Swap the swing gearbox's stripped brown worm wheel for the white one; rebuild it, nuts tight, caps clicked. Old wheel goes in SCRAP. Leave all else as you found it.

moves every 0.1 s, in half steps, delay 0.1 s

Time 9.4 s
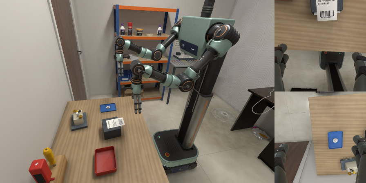C531 R469607510500600500522500402126t500425646i512574647m488574647e540575532 L502622421500600500479500598126t500575645i512426647m488426647e575589437

R502498501 L502498501
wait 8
Rt500501500i500499500m500499500
Rt500509500i500491500m500491500
R502496501t500512500i500488500m500488500
Rt500511500i500489500m500489500
Rt500508499i500490499m500490499
Rt500506500i500489500m500489500
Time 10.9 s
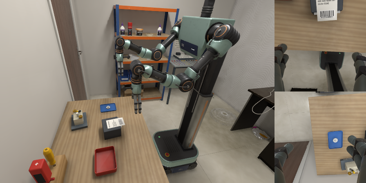C531 R469606510500600500522500402106t500438646i512561647m488561647e540575532 L502622421500600500479500598126t500575645i512426647m488426647e575589437

Rt500506500i500489500m500489500
Rt500506500i500488500m500488500
Rt500507500i500489496m500489496
Rt500508500i500489491m500489491
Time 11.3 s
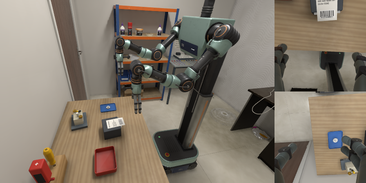C531 R469606510500600500522500402085t500445646i512547647m488547647e540575532 L502622421500600500479500598126t500575645i512426647m488426647e575589437

Rt500509500i500487485m500487485
Rt500509497i500489488m500489488
Rt500509493i500489493m500489493
Rt500509489i500490497m500490497 B501499505
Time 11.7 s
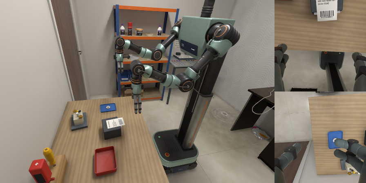C531 R469606510500600500522500402058t500456644i512531632m488531632e540575532 L502622421500600500479500598126t500575645i512426647m488426647e575589437

Rt500512487i500494499m500494499 B502497514
Rt500510490i500494499m500494499 B504495524
Rt500508495i500495500m500495500 B506494533
Rt500506498 B508492542
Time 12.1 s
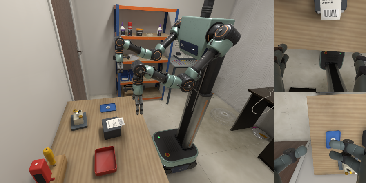C531 R467606503500600500526500403036t500470630i512523631m488523631e537575528 L505622416500600500474500597126t500575645i512426647m488426647e578589435

Rt500505500 B509490551
Rt500507500 B510489558
Rt500504499i500499499m500499499 B511488563
Rt500507497i500495498m500495498 B512487571
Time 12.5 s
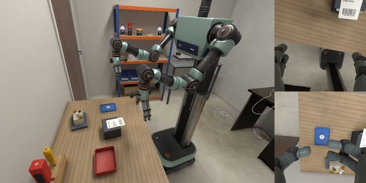C531 R465606483500600500541500409026t500477630i512519631m488519631e530575517 L515622402500600500460500591126t500575645i512426647m488426647e585589432

Rt500501499i500499499m500499499 B513486575
Rt500504499i500497499m500497499 B514485579
Rt500499502i500503501m500503501 B515484583
B516484585
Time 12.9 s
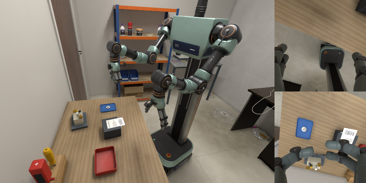C531 R467606452500600500560500420019t500481628i512517629m488517629e522575500 L534622385500600500440500580126t500575645i512426647m488426647e596589430

B516485584
B515485584
B514485583
B514485580
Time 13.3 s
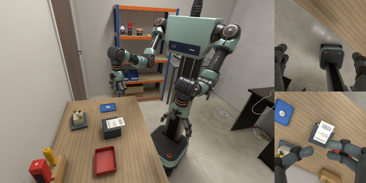C531 R477607420500600500578500437023t500479630i512520630m488520630e520575480 L558622371500600500422500563126t500575645i512426647m488426647e608589430

B514486576
B513487570
B511488565
B510489558
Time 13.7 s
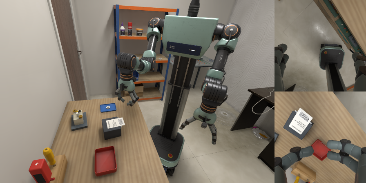C531 R493606395500600500589500455023t500479630i512520630m488520630e521575463 L583622364500600500411500545126t500575645i512426647m488426647e618589432

B509490551
B508491544
B506493535
B504495525
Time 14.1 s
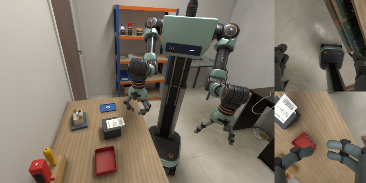C531 R506606380500600500595500468023t500479630i512520630m488520630e523575452 L599622363500600500405500532126t500575645i512426647m488426647e623589435

B502497515
hold
hold
hold
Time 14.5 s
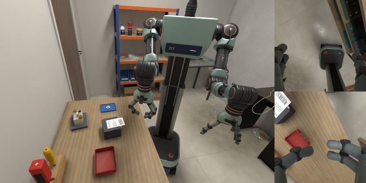C531 R509606377500600500596500472023t500479630i512520630m488520630e524575450 L603622363500600500404500528126t500575645i512426647m488426647e624589436

hold
L499498502
hold
hold
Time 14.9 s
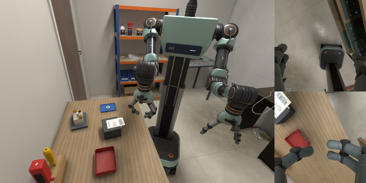C531 R509606377500600500596500472023t500479630i512520630m488520630e524575450 L603622363500600500404500528126t500575645i512426647m488426647e624589435

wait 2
R501506504e497504497 L501506503e499506496
R501518503e497518497 L499518502e499518496
R499532502e497532497 L499532502e499532496
R499542502e497538497 L499542502e499540497
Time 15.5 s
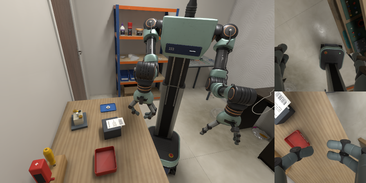C531 R509609377500600500596500472023t500479630i512520630m488520630e524579450 L603625363500600500404500528126t500575645i512426647m488426647e624593435

R499554502e497544501 L501554503e500544500
R501552503e498542499 L501550503e500542500
R501546504e498542499 L501544503e501542498
R501538504e499540497 L499540502e499540496
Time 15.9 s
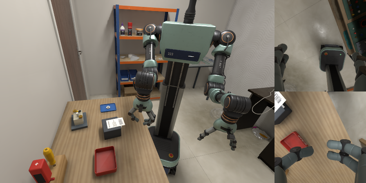C531 R509620377500600500596500472023t500479630i512520630m488520630e524588451 L603636363500600500404500528126t500575645i512426647m488426647e625603436

R501538503e497538497 L499538502e499540497
R499540502e497540497 L499540502e499540497
R499540502e497540497 L501540503e499542497
R499538502e497540497 L501538503e499542497
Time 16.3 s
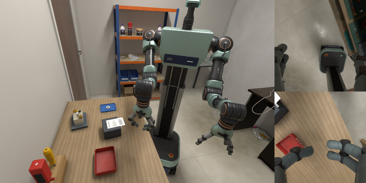C531 R509629377500600500596500472023t500479630i512520630m488520630e524597451 L603644363500600500404500528126t500575645i512426647m488426647e624611436

R501540503e499540497 L501540503e499542497
R501540503e499540497 L499542502e499540497
R501540504e499540497 L499540502e499540497
R499536502e497538497 L499536502e499538496
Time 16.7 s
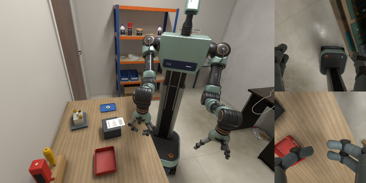C531 R509638377500600500596500472023t500479630i512520630m488520630e524606451 L603654363500600500404500528126t500575645i512426647m488426647e624621436

R499530502e498536495 L499528502e498538495
R499518502e498526495 L501518503e498528495
hold
R501498503
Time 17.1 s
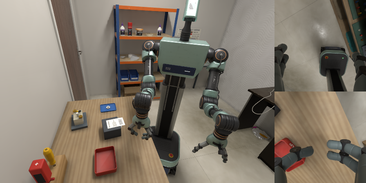C531 R509644377500600500596500472023t500479630i512520630m488520630e524612450 L603659363500600500404500528126t500575645i512426647m488426647e624627435

hold
hold
L499500502
R490500503500504500500
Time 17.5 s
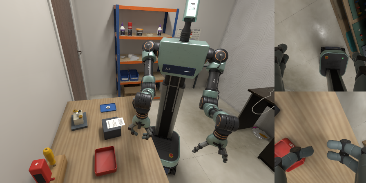C531 R509644377500600500596500472023t500479630i512520630m488520630e524612450 L603659363500600500404500528126t500575645i512426647m488426647e624626435

R464500506500514500500
R439498510500526500500
R421498512500532500500
R414498514500536500500
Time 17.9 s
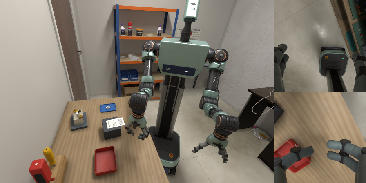C531 R501644378500600500592500460023t500479630i512520630m488520630e516612451 L603659363500600500404500528126t500575645i512426647m488426647e624626435

R414498516498536499500
R414498516498536499500
R412498513500536500500
R412498513500538500500
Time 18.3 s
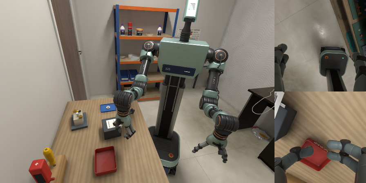C531 R482644380500600500578500438023t500479630i512520630m488520630e503610453 L603659363500600500404500528126t500575645i512426647m488426647e624626435

R413498518500538500500
R417498519500536500500
R420498522500536500500
R420496527499536502500 L501498503
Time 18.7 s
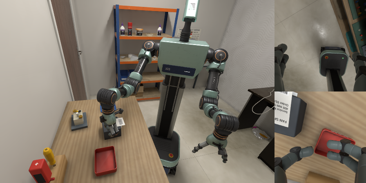C531 R464644383501600501558500419023t500479630i512520630m488520630e491606455 L603659363500600500404500528126t500575645i512426647m488426647e624626435

R421494531499538502500
R426496535500536500500
R428496540500536500500
R431496545499536502500
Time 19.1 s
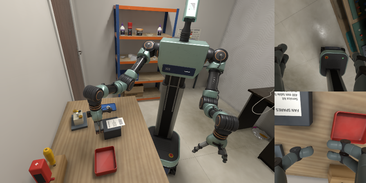C531 R447643390500600501534500406023t500479630i512520630m488520630e481603459 L603659363500600500404500528126t500575645i512426647m488426647e624626435

R433496550499538502500
R434494555500538500500
R435494557500536500500
R438494561500536500500
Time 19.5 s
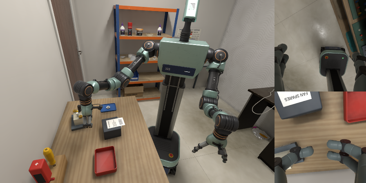C531 R433643400500600500508500400023t500479630i512520630m488520630e473602467 L603659363500600500404500528126t500575645i512426647m488426647e624626435

R440494566500538500500
R442494566500538500500
R443494569499536502500
R445494570500536500500
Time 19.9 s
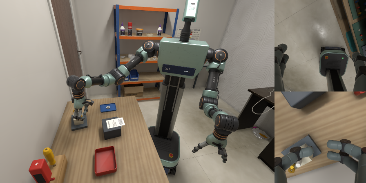C531 R420642413500600500481500402023t500479630i512520630m488520630e465601477 L603659363500600500404500528126t500575645i512426647m488426647e624626435

R443492569500536500500
R445494563500536500500
R454498556500536500500
R462502548500530500500
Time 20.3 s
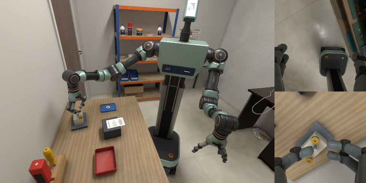C531 R407642427500600500456501410023t500479630i512520630m488520630e458598487 L603659363500600500404500528126t500575645i512426647m488426647e624626435

R475512535499516502500
R482516526499508502500
R494508511
hold
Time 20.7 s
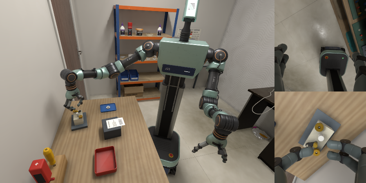C531 R402644433500600500445500416023t500479630i512520630m488520630e457597490 L603659363500600500404500528126t500575645i512426647m488426647e624626435

hold
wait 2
R505496504
R507494505
hold
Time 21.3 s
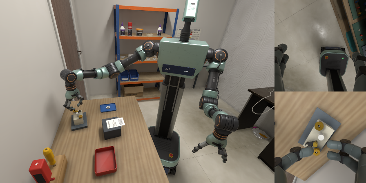C531 R402644433500600500445500416023t500479630i512520630m488520630e457598491 L603659363500600500404500528126t500575645i512426647m488426647e624626435

hold
hold
R499518497
R495538496
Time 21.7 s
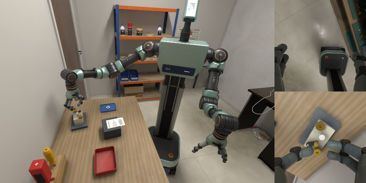C531 R402644434500600500445500416023t500479630i512520630m488520630e457598491 L603659363500600500404500528126t500575645i512426647m488426647e624626435

R497552497
R503554499500500500500
R504554501
R503544503
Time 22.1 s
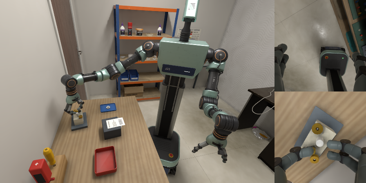C531 R401656433500600500445500416023t500479630i512520630m488520630e459600488 L603659363500600500404500528126t500575645i512426647m488426647e624626435

R503526503
hold
hold
hold
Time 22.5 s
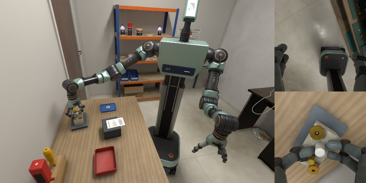C531 R401661433500600500446500416023t500479630i512520630m488520630e460601487 L603659363500600500404500528126t500575645i512426647m488426647e624626435

Rt500506500i500495500m500495500
hold
hold
Rt500503500i500495500m500495500
Rt500502500i500495500m500495500
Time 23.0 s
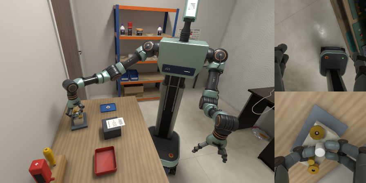C531 R401661433500600500445500416013t500485630i512515630m488515630e460601487 L603659363500600500404500528126t500575645i512426647m488426647e624626435

Rt500503499i500495500m500495500
Rt500498499i500501500m500495500
Rm500495500
Rm500495500
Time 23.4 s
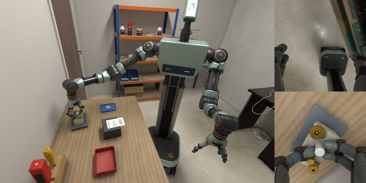C531 R401661433500600500445500416010t500485629i512513631m488509630e460601487 L603659363500600500404500528126t500575645i512426647m488426647e624626435

Rt500501500i500499500m500501500
Rt500507497i500494497m500497497
Rt500513494i500489495m500493495
Rt500513493i500489494m500491495
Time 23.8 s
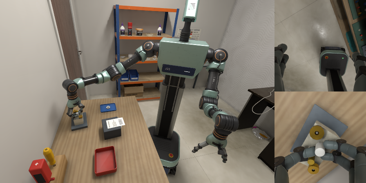C531 R401661433500600500445500416004t500488628i512512630m488505628e460601487 L603659363500600500404500528126t500575645i512426647m488426647e624626435

hold
Rt500511493i500487494m500495498
Rt500512492i500486493m500496498
hold
Rt500513492i500484492m500495498
hold
R502492501
R502484501t500512493i500486493m500497498
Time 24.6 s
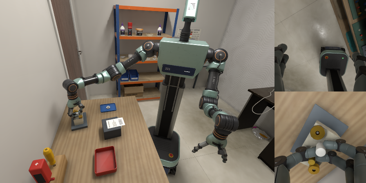C531 R401661433500600500446500416000t500489628i512512631m488498626e460601488 L603659363500600500404500528126t500575645i512426647m488426647e624626435

R502476501t500511493m500498498
R503468499t500511493
R504472499m500498498
R504488501t500510495
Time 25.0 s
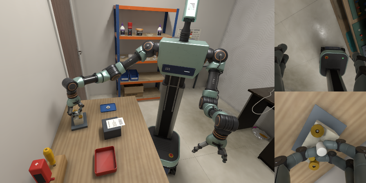C531 R401657433500600500445500416000t500490628i512513632m488498627e459600488 L603659363500600500404500528126t500575645i512426647m488426647e624626435

hold
hold
hold
R504486501
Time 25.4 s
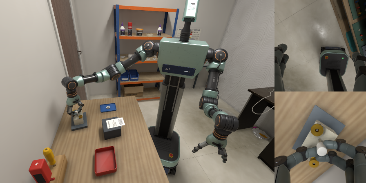C531 R401656433500600500445500416000t500490628i512513632m488499627e459600488 L603659363500600500404500528126t500575645i512426647m488426647e624626435

R502476505
R498468518t500509495m500498499
R488470538i500485491
R477476564
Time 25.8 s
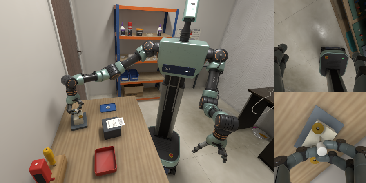C531 R400652435500600500446500416000t500490628i512513632m488499627e457599492 L603659363500600500404500528126t500575645i512426647m488426647e624626435

R470486585
R469502593
R469518593
R474540580
